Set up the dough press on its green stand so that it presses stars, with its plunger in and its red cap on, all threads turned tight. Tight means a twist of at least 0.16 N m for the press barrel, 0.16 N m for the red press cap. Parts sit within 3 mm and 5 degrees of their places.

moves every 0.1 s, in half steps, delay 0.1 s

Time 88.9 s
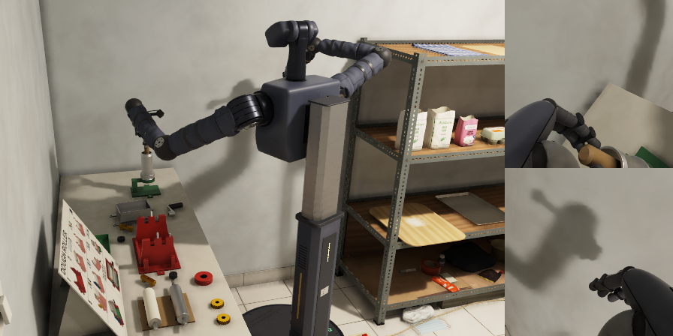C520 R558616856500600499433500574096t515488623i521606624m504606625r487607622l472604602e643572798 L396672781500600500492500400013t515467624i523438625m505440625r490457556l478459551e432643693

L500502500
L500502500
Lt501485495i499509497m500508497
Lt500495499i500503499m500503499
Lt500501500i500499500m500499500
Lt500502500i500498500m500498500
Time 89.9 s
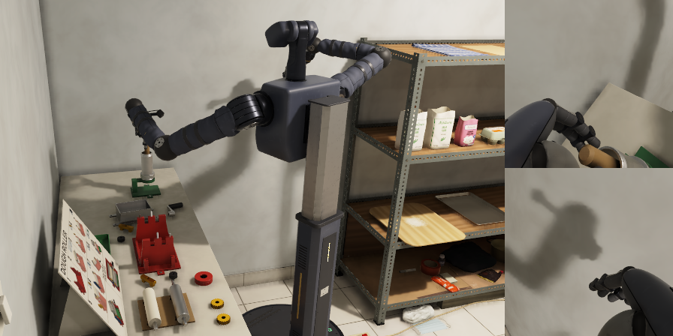C520 R558616856500600499433500574096t515488623i521606624m504606625r487607622l472604602e643572798 L396671781500600500492500400018t515470624i523436625m505438626r490457556l478459551e431643693

L501426486t500523500i500477500m500478500r500501503l500502505
L504436455500498500500t500525500i500475500m501475500r500502507l500501503
L505460422i500485500r500501504l501503504
L507494403500498500500r500500504l501502503
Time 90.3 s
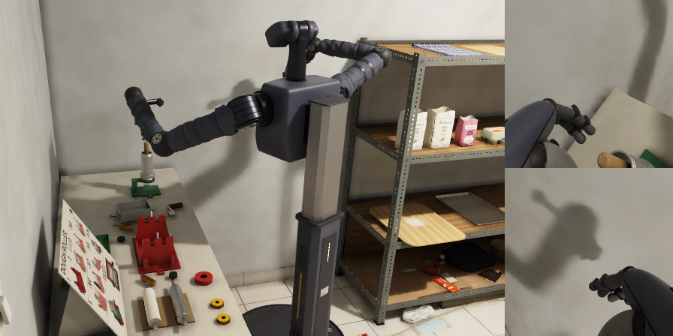C520 R558616857500600499433500574096t515488623i521606624m504606625r487607622l472604602e643572798 L396658777499600500492500400063t514492625i523413626m506415626r490459560l478460555e429639690

L508516397r500500502l501501503
L509528399500498497500r500500502
L509530399r500500502
L512530399499498498500r500501501l500499501
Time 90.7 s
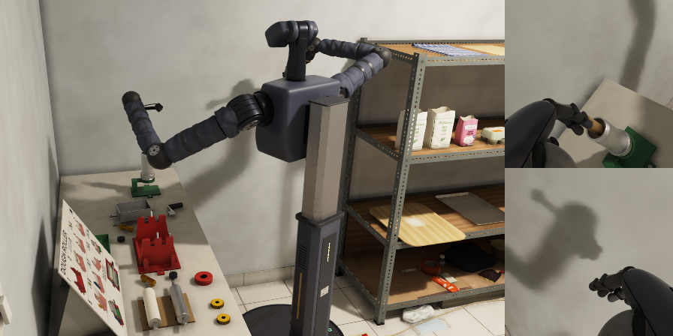C520 R558616856500600499433500574096t515488623i521606624m504606625r487607622l472604602e643572798 L398660755499600501494501400080t514501624i523406626m506406626r490459564l479462558e429644669

L512528399r500501501
L513528398500498500500
L516530398
L519528398499498498500
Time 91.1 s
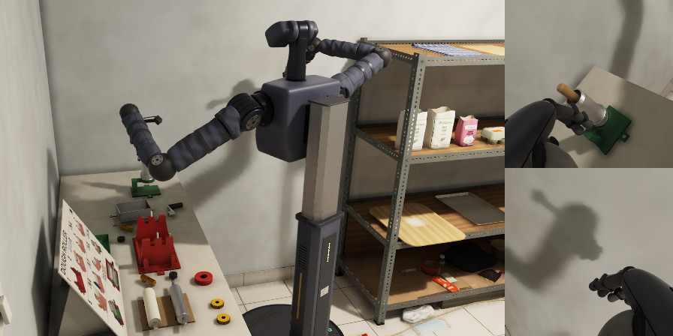C520 R558616856500600499433500574096t515488623i521606624m504606625r487607622l472604602e643572798 L401666733499600501496501400080t514501624i523406626m506406626r490460566l479461559e435644645

L522528401e551484408
L524530401e562500422
L527530402499498498500e573516434
L532530401e582528445
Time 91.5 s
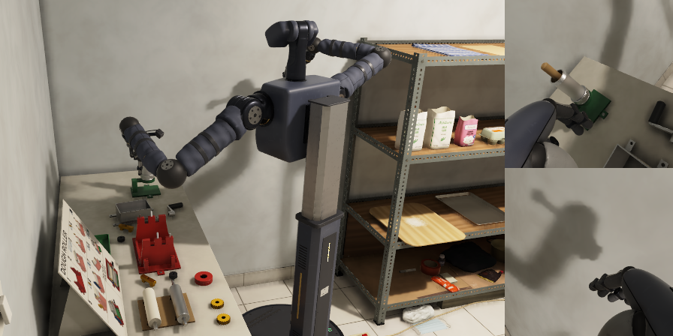C520 R558616856500600499433500574096t515488623i521606624m504606625r487607622l472604602e643572798 L405672711499600501496501400080t514501624i523406626m506406626r490460566l479461559e447642624

L534530401497498500500
L538530403497498500500
L541528403499496498500
L545528405
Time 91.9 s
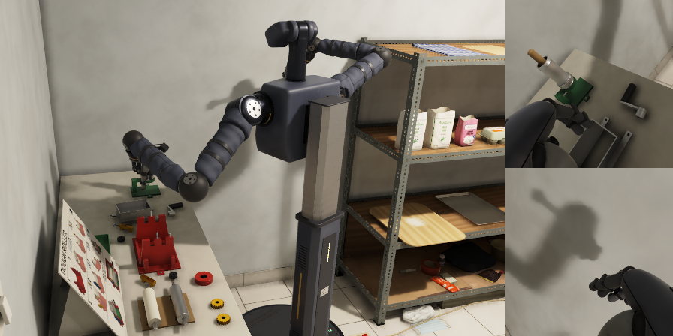C520 R558616856500600499433500574096t515488623i521606624m504606625r487607622l472604602e643572798 L412678690499600501498501400080t514501624i523406626m506406626r490460566l479461559e466648614

L549528406499498498500
L551528408499498498500
L553528411499498498500
L557528413499498498500
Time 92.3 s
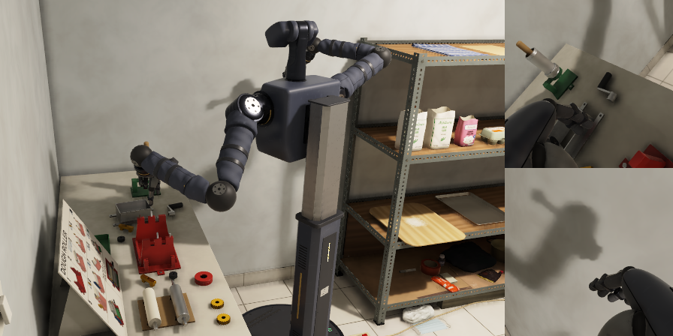C520 R558616856500600499433500574096t515488623i521606624m504606625r487607622l472604602e643572798 L422683669499600501500501400080t514501624i523406626m506406626r490460566l479461559e487651608

L562526415499496498500
L564522418e592504507
L565522419499498498500e586512519
L567522421499498498500e582502517
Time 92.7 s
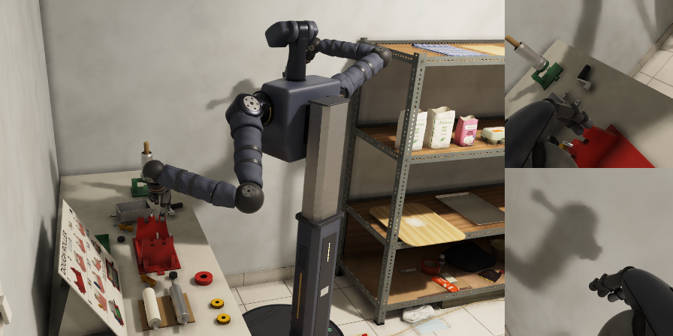C520 R558616856500600499433500574096t515488623i521606624m504606625r487607622l472604602e643572798 L436688650499600501502501400080t514501624i523406626m506406626r490460566l479461559e508652607

L568522422499498498500
L568522422499498498500
L567522421499496498500
L567522421
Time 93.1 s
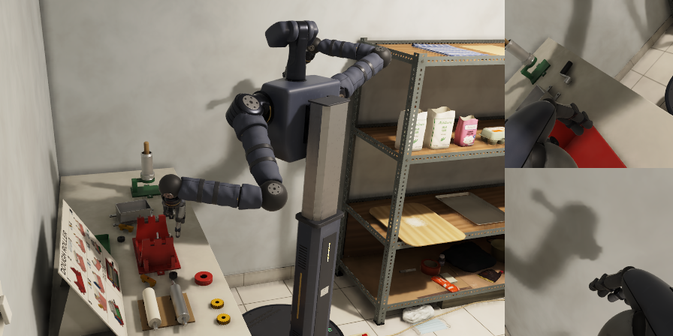C520 R558616856500600499433500574096t515488623i521606624m504606625r487607622l472604602e643572798 L450693633499600500504500400080t514501624i523406626m506406626r490460566l479461559e526650610

L567522421500498500500
L566526424500498500500
L562536430500496500500
L543556448
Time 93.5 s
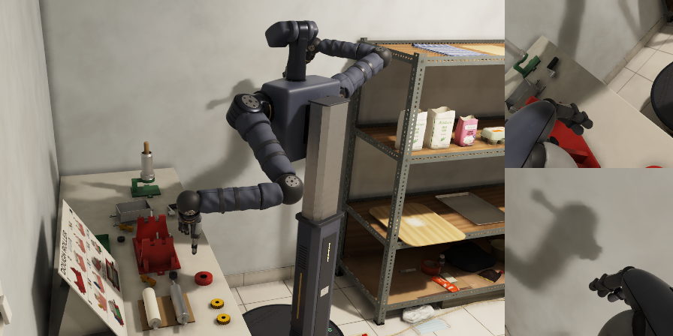C520 R558616856500600499433500574096t515488623i521606624m504606625r487607622l472604602e643572798 L465698615499600501506501400080t514501624i523406626m506406626r490460566l479461559e537645612

L524570469499498498500
L508560488
L502538496
L498518501
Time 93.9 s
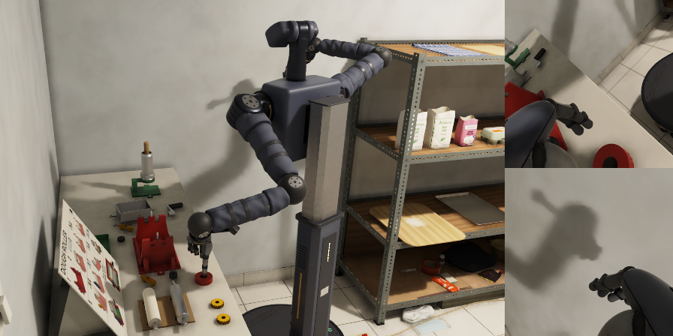C520 R558616856500600499433500574096t515488623i521606624m504606625r487607622l472604602e643572798 L472711607500600501508501400080t514501624i523406626m506406626r490460566l479461559e539647615

hold
hold
hold
L498512501t501496500i500503500m500504500
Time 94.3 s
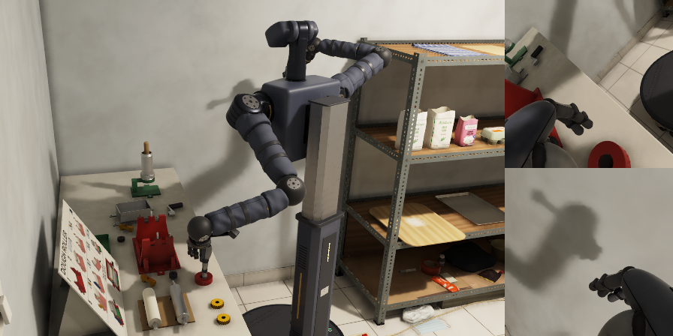C520 R558616856500600499433500574096t515488623i521606624m504606625r487607622l472604602e643572798 L472713607500600500508500400080t514501624i523406626m506406626r490460566l479461559e538648615

L495524504t501495500i500504500
L494534502m500504500
L494538502t500496500
L498534501t500489500i500505500m500506499r500500498l500500498
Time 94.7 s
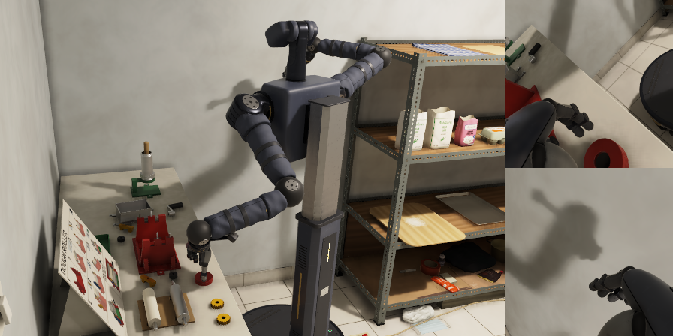C520 R558616856500600499433500574096t515488623i521606624m504606625r487607622l472604602e643572798 L471718608500600500508500400072t515496624i523409626m506410626r490460566l479461559e537650616

L501526502t500495500i500504500m500505500r500500501l500500501
L501514502t500496500i500504500m500505500r500500501l500500501
L500504500t500497500i500504500m500505500
Li500504500m500505500
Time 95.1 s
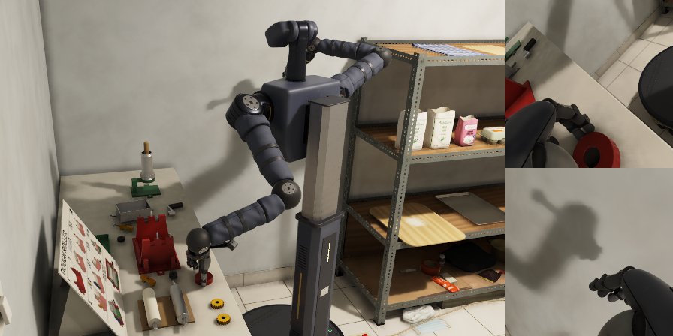C520 R558616856500600499433500574096t515488623i521606624m504606625r487607622l472604602e643572798 L471724608500600500508500400060t515489624i523414626m506415625r490460566l479461560e535652617

Lt500496500i500504500m500505500
Lt500501500i500505500m500499500
Lm500499500
Lt500496500i500501500m500503500
Lt501485499i500504500m500508499r500500497l500500498
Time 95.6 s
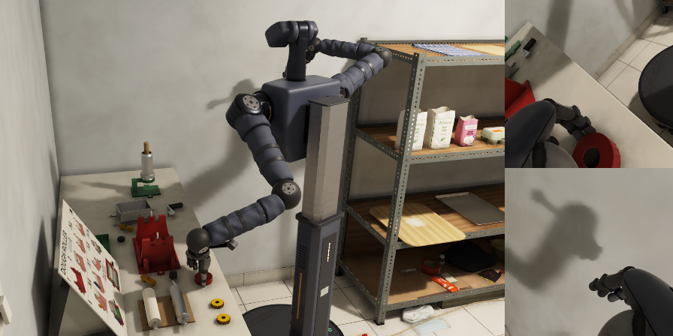C520 R558616856500600499433500574096t515488623i521606624m504606625r487607622l472604602e643572798 L471724608500600500508500400056t515490625i523419626m506418625r490460566l478461560e535652617

Lt501476497i499508499m500511498l501500497
Lt501476496i499510499m500511497r500500497
L500498500t501476495i499512498m500513497r500500497l501499497
L500488500m500514497r500500497
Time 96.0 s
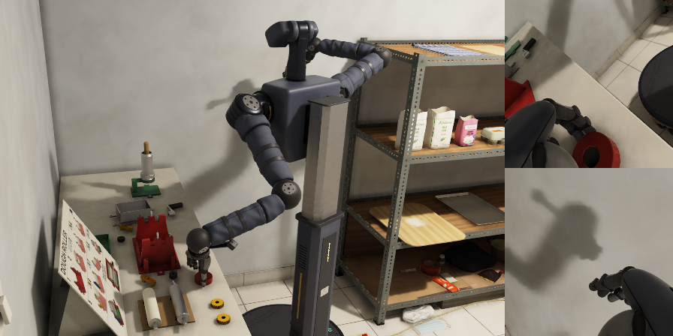C520 R558616856500600499433500574096t515488623i521606624m504606625r487607622l472604602e643572798 L471724608500600500508500400052t515486625i523419626m506419625r490460563l479461557e535652617

L500472500r500500497l500500498
L500444500500498500500r500500497l500500498
L500418500
L498402501500496500500r500499497l500499498
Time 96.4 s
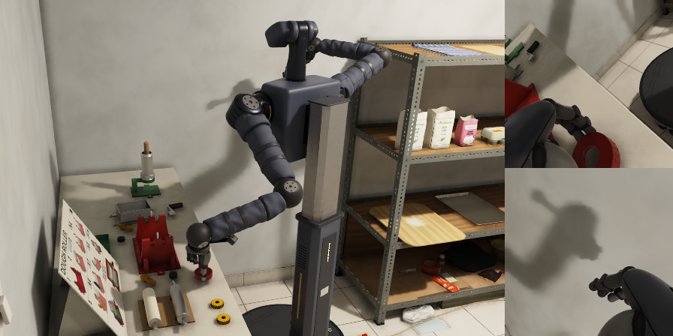C520 R558616856500600499433500574096t515488623i521606624m504606625r487607622l472604602e643572798 L471717608500600500509500400052t515486624i524420625m506420625r490460560l479460554e537650616

L494400508
L480410529500496500500
L464426551r499499499l500499498
L450452571502496499500e478514495
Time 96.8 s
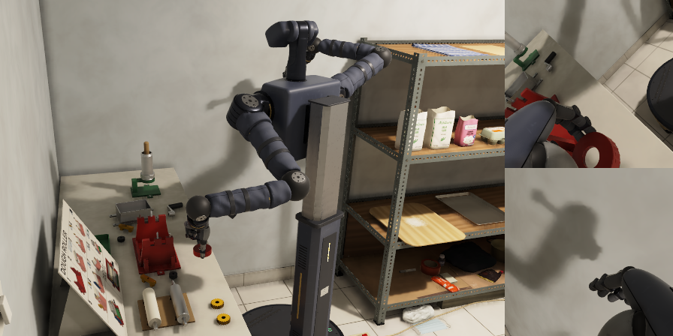C520 R558616856500600499433500574096t515488623i521606624m504606625r487607622l472604602e643572798 L469696611500600500511500401052t515486624i524420625m506420625r491459557l479459552e541642613

L442476583e466526497
L438488588501496502500r500498499
L438490588501496502500
L440490587
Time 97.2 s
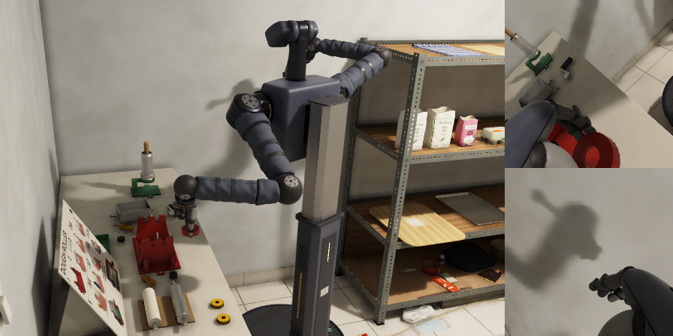C520 R558616856500600499433500574096t515488623i521606624m504606625r487607622l472604602e643572798 L457689628500600500514500401052t515486624i524420625m506420625r490458556l478458551e534646612

L441490588500496500500e433554514
L441490588e430560522
L441488588501496502500e425542513
L443486587501494502500e424528506
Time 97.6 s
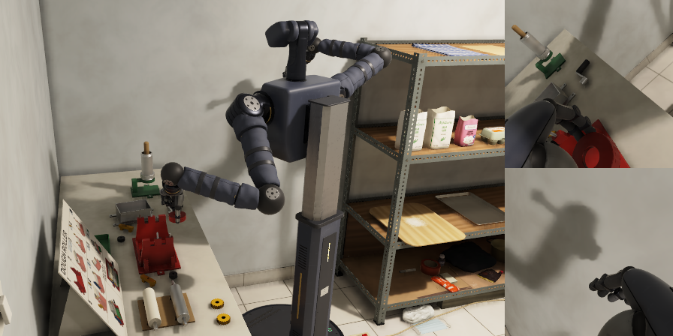C520 R558616856500600499433500574096t515488623i521606624m504606625r487607622l472604602e643572798 L444687648500600500516500401052t515486624i524420625m506420625r490457556l478458551e520656613

L444484589500492500500e421524509
L445484590500492500500e416510502
L446482592501492502500e414504504
L449482592501490502500
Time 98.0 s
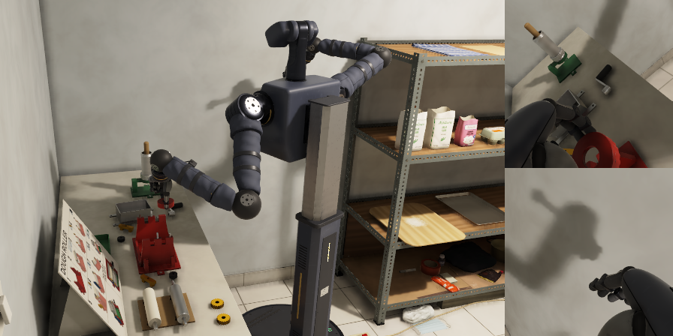C520 R558616856500600499433500574096t515488623i521606624m504606625r487607622l472604602e643572798 L432683667500600499521499402052t515486624i524420625m506420625r490457556l478458551e501661614

L452480592501490502500
L455478593501488502500
L456476594503486500500
L457476596502484499500
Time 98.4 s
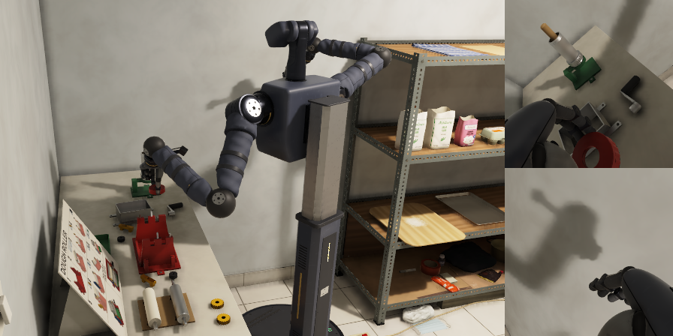C520 R558616856500600499433500574096t515488623i521606624m504606625r487607622l472604602e643572798 L421679688499600499529500404052t515486624i524420625m506420625r490457556l478458551e482662619

L459474594500482500500
L463470596501482502500e417498559
L467468598501480502500e422498568
L472466597500476500500e426496577
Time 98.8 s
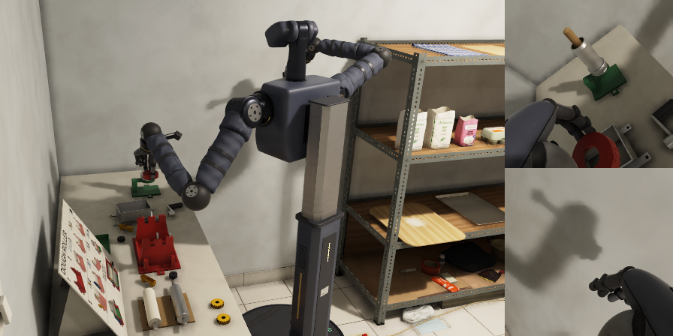C520 R558616856500600500433500574096t515488623i521606624m504606625r487607622l472604602e643572798 L412673709500600499541500409052t515486624i524420625m506420625r490457556l478458551e462661629

L476462596500474500500e431496586
L478462599503474500500e440496597
L478460599501474502500e450496605
L480458598501474502500t502476496
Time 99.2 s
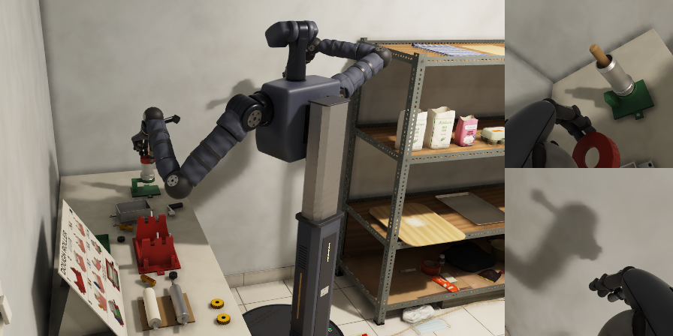C520 R558616856500600499433500574096t515488623i521606624m504606625r487607622l472604602e643572798 L406666730500600499557499418052t515486624i524420625m506420625r490457556l478458551e446659648

L480460598501472502500
L478464599501472502500
L478470599500474500500
L478478602500474500500
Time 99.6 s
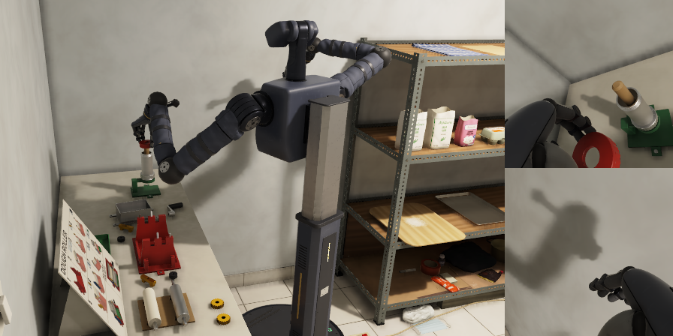C520 R558616856500600500433500574096t515488623i521606624m504606625r487607622l472604602e643572798 L401657752500600499573500432052t516487624i524420625m506420625r490457556l478458551e438656674

L478488602501472502500
L482506594501472502500
L485522578501474502500
L489530549501480502500
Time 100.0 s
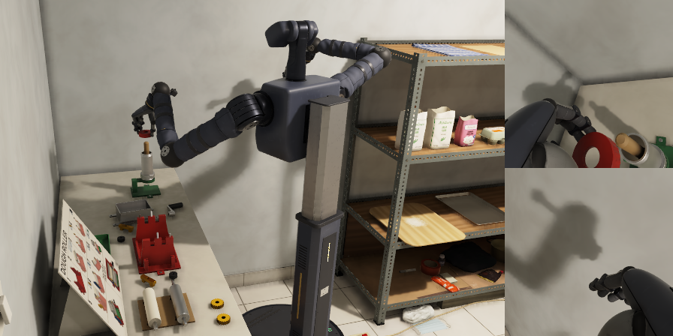C520 R558616857500600499433500574096t515488623i521606624m504606625r487607622l472604602e643572798 L397655774500600499586499449052t516487624i524420625m506420625r490457556l478458551e437650697

L495530519501488502500
L497520503
hold
L500502497
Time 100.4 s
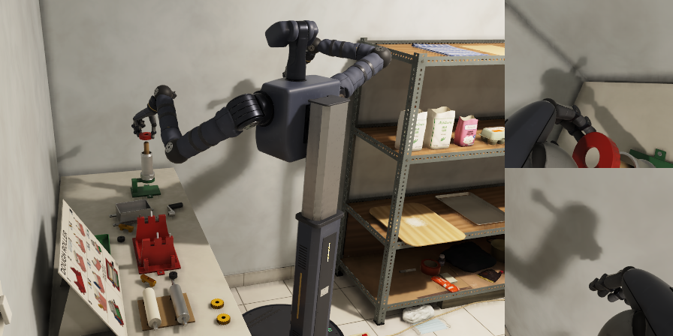C520 R558616856500600499433500574096t515488623i521606624m504606625r487607622l472604602e643572798 L395660781500600499591500458052t516487624i524420625m506420625r490457556l478458551e440650703

hold
hold
hold
L500510500
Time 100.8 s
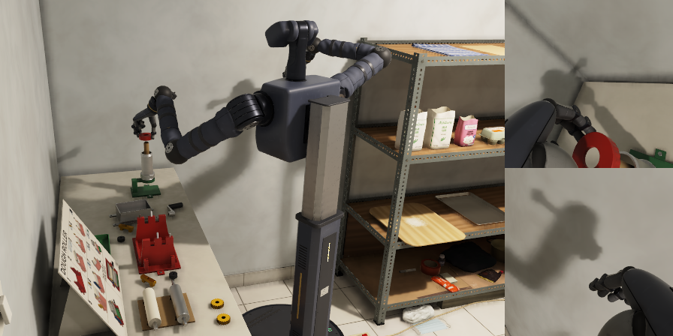C520 R558616856500600499433500574096t515488623i521606624m504606625r487607622l472604602e643572798 L395660780499600499591500458052t516487624i524420625m506420625r490457556l478458551e440650702

L500520500
L500526500
L500528500
L500532500
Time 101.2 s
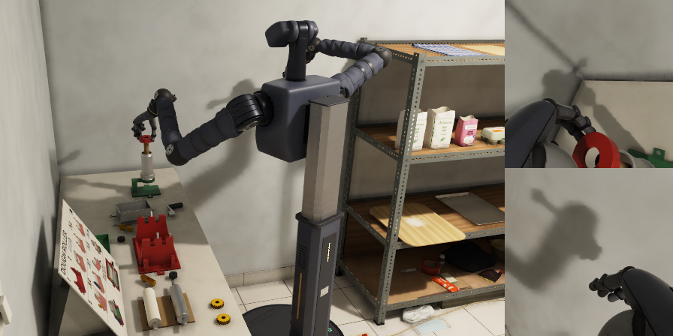C520 R558616856500600499433500574096t515488623i521606624m504606625r487607622l472604602e643572798 L395664780499600499591500458052t516487624i524420625m506420625r490457556l478458551e441652702

L502536499
L502542499
L500544500
L500534500
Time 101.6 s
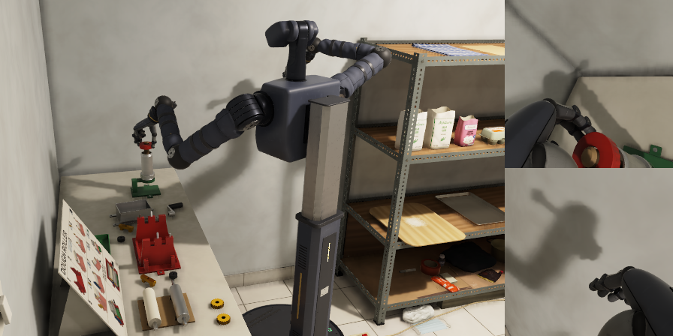C520 R558616856500600499433500574096t515488623i521606624m504606625r487607622l472604602e643572798 L395672780499600499591500458052t516487624i524420625m506420625r490457556l478458551e443655700

L500520500
L500514500
L500510500
L500506500
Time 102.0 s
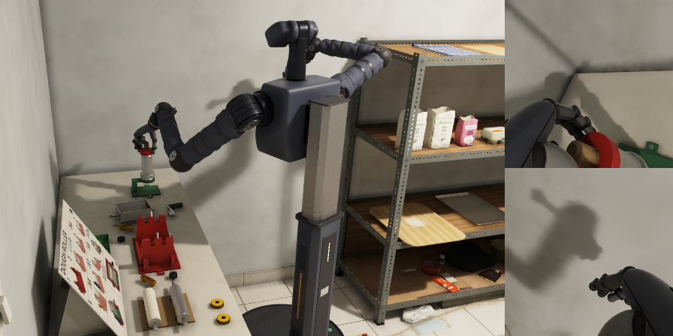C520 R558616856500600499433500574096t515488623i521606624m504606625r487607622l472604602e643572798 L395678780499600499591500458052t516487624i524420625m506420625r490457556l478458551e444657699

hold
hold
L500502500500524500500
L502502499500552500500
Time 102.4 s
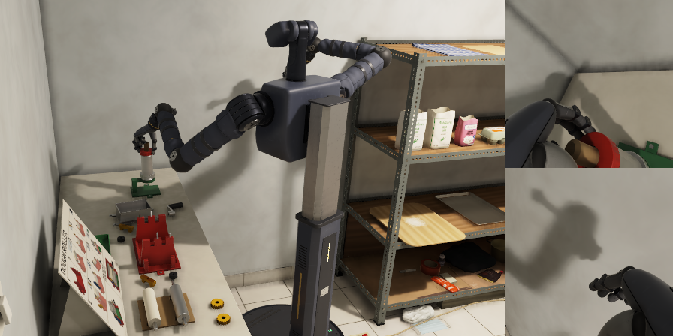C520 R558616856500600499433500574096t515488623i521606624m504606625r487607622l472604602e643572798 L395678780499600499590500456052t516487624i523420625m506420625r490457556l478458551e444657699

L500504497500578497500
L500504497500598497500
L500504497500606500500
L500504497500606500500
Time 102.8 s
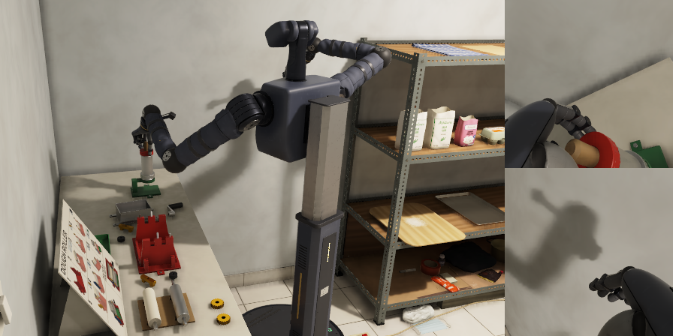C520 R558616856500600499433500574096t515488623i521606624m504606625r487607622l472604602e643572798 L395678780499600499547500412052t516486624i524420625m506420625r490457556l478458551e439655691

L500504497502608499500
L499504496500606497500t501482497i499509499m500510497
L499502496500588500500t500494500i500503500m500503500
L500502497500566500500t500501500i500499500m500499500
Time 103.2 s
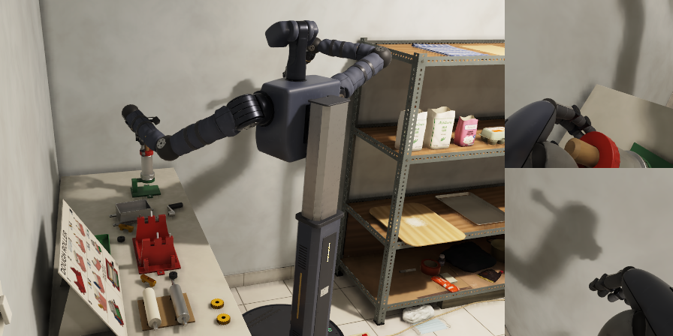C520 R558616856500600499433500574096t515488623i521606624m504606625r487607622l472604602e644572798 L395678780499600500471500404052t516486624i523419625m506419625r490457556l478458551e433644695

L500502497499536498500t500502500i500498500m500498500
L500502497499508498500t500503500i500497500m500497500
L499500498500478500500t500504500i500496500m500497500
L499500498500454500500t500506500i500495500m500495500r500502504l500501504
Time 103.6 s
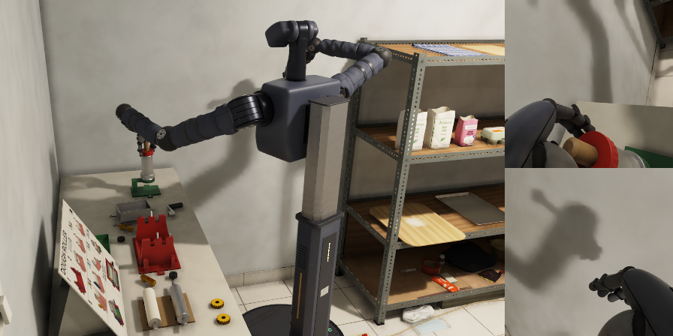C520 R558616857500600499433500574096t515488623i521606624m504606625r487607622l472604602e643572798 L395679780500600500453500412058t516489624i524416625m506416625r490457556l478458551e432638702

L499500498500430500500t499504500i500497500r500501503l500501503
L500500500500412500500i500499500m500498500r500502507l501502505
L503498500500404500500r500501504l500500503
L503498500500402500500r500500504l500500503
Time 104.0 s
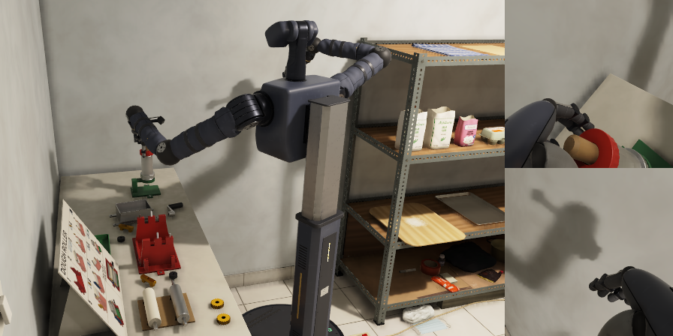C520 R558616856500600499433500574096t515488623i521606624m504606625r487607622l472604602e643572798 L395679780500600499507499400067t515494624i524412625m506412625r490459561l479460555e434647692

L501500502500402500500r500500502l500500503
L501500504500402500500r500500502l500500502
L500500503500402500500r500500502
L500500503500402500500r500500502l501500501
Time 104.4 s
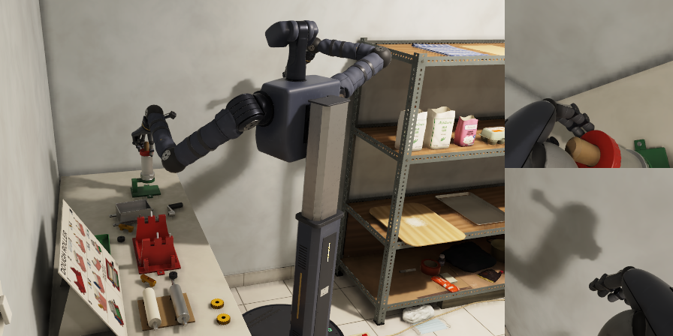C520 R558616856500600499433500574096t515488623i521606624m504606625r487607622l472604602e643572798 L395679780500600500572500431067t515494624i524412625m506412625r490459565l478460558e438654690

L501500502500400500500r500501501
L500500500497400500500
L500502500497402500500l500501501
L501500502497402500500
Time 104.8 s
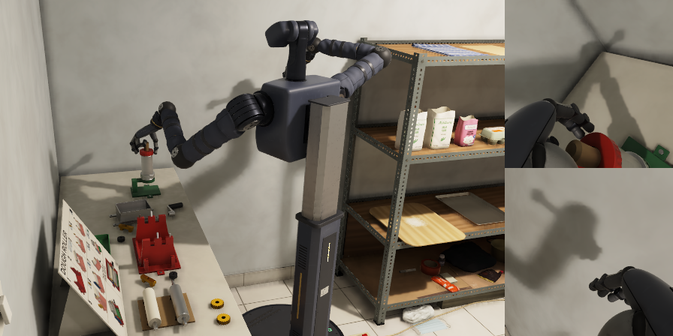C520 R558616856500600499433500574096t515488623i521606624m504606625r487607622l472604602e643572798 L395678780500600500600500498067t515494624i524412625m506412625r490460566l479460559e445655704

L501500502497400500500
L501500502499404498500t500496500i500505500m500504500
L501500502499420498500t500495500m500505500
L503500500497442500500i500505500m500505500
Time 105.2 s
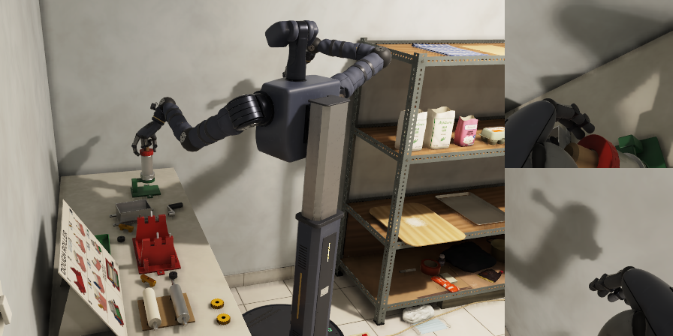C520 R558616857500600499433500574096t515488623i521606624m504606625r487607622l472604602e643572798 L395679780500600501576499565063t515492624i524415625m506414625r490460566l479461560e451645724

L503500497497468500500t500496500i500505500m500505500
Lt500501500i500505500m500505500
Li500505500m500505500
Li500499500m500505500
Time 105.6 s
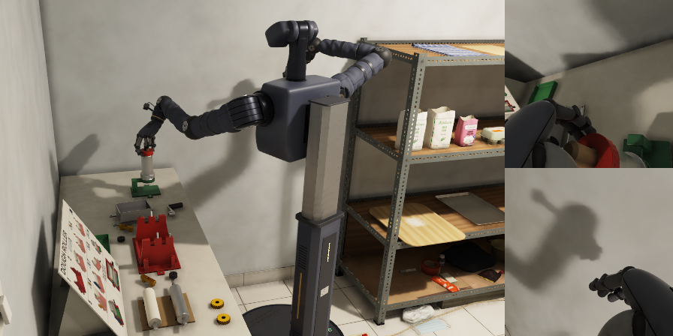C520 R558616856500600499433500574096t515488623i521606624m504606625r487607622l472604602e643572798 L395679780500600499561501579056t515491624i524420625m506420626r490460566l479461560e453636732

L500500500502504499500t501491500i500502500m500503499r500500499l500500499
L500500503502522499500t501481498i499506499m500505498r500500497l501500497
L501500502500546500500t502474496i499511498m500509497
L499500498501570502500t501477496m500511497r500500497l501499497
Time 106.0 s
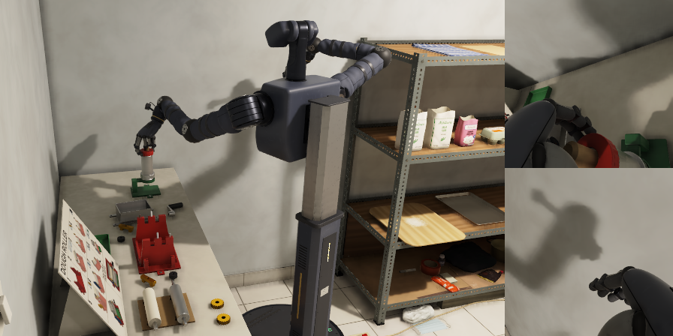C520 R558616857500600499433500574096t515488623i521606624m504606625r487607622l472604602e643572798 L395679780501600500570500571053t515488624i524421625m506421625r490460564l479461558e453638730

L499500498500590500500t501476496i499514498m500513497r500500497l501500497e478570414
L499498498500598500500r500500497l500500498
L499500498500598500500r500500497l500500498
L499500498500598500500
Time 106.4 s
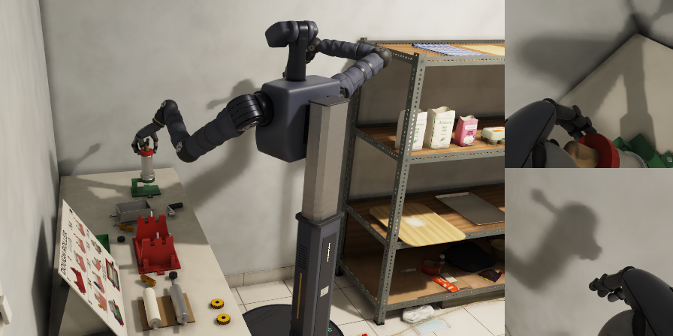C520 R558616856500600499433500574096t515488623i521606624m504606625r487607622l472604602e643572798 L395679780500600499599500512051t516488624i524422625m506422625r490460560l479461555e449653714

L500500497500598500500i499512499r500499497l500499498
L500500497502598499500e466502422
L499500498502598499500
L499500498502598499500t499476496i498513498r499499499l500499498
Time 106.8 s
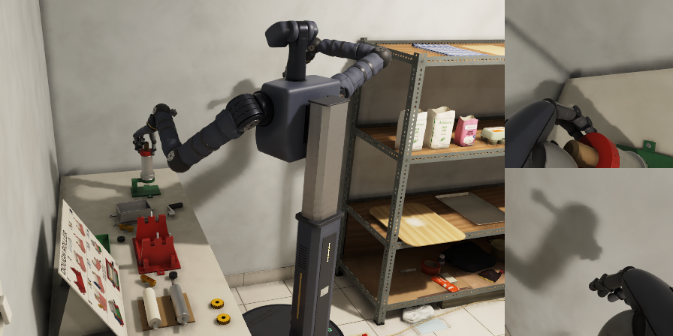C520 R558616857500600499433500574096t515488623i521606624m504606625r487607622l472604602e643572798 L395679781499600499582500442051t516488624i525421626m506421625r490459558l479460553e443656696

L499500496502598499500
L497500497502598499500
L497500497500596497500t500477496r500498499
L496500495500596497500
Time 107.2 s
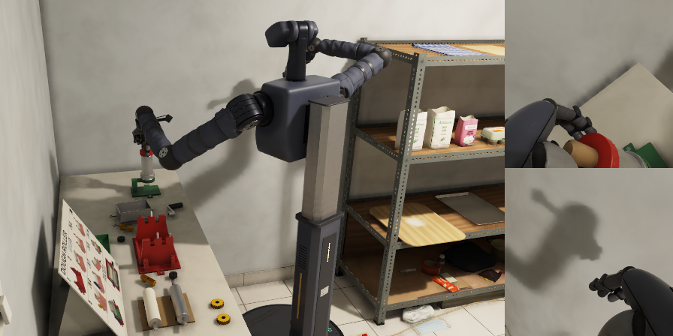C520 R558616857500600499433500574096t515488623i521606624m504606625r487607622l472604602e643572798 L395679781499600499521500402051t515487624i524421625m506421625r490459557l478459551e436651689

L496500495502594499500t500482498i499510499m500510498r500499499
L497498497502580499500t500494500i500503500m500503500r500501500
L496498498500560500500t500501500i500499500m500499500
L496500498499532498500t500502500i500498500m500498500r500501501
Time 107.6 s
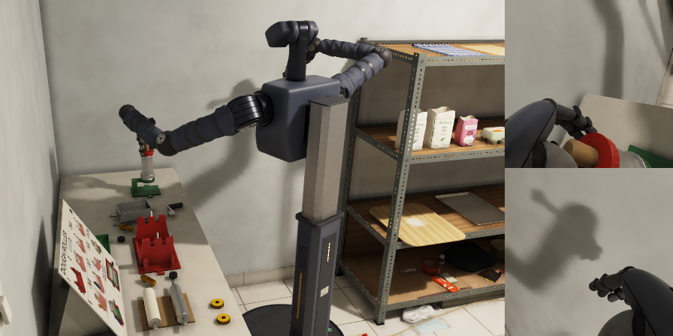C520 R558616857500600499433500574096t515488623i521606624m504606625r487607622l472604602e643572798 L395679781499600501458500409053t516488625i525420626m506420626r490458556l478459551e432641698

L497500497499506498500t499503500i500497500m500497500
L499498496500478500500t499504500i500497500m500496500
L499500498500454500500t499505500i499494500m500493500r500501504l501502502
L499500498500430500500t499503500m500495500l500502505
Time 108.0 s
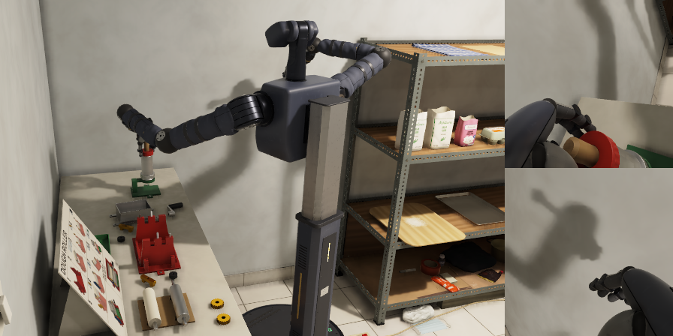C520 R558616857500600499433500574096t515488623i521606624m504606625r487607622l472604602e643572798 L395679780499600500461500408061t516492625i525416626m506416626r490459557l478459551e432639700

L500500500500412500500i499498500l500501504
L503500500502404499500r500499504l500500503
L503498500502402499500r500500504
L501498502500402500500r500499503l501500502e525534502
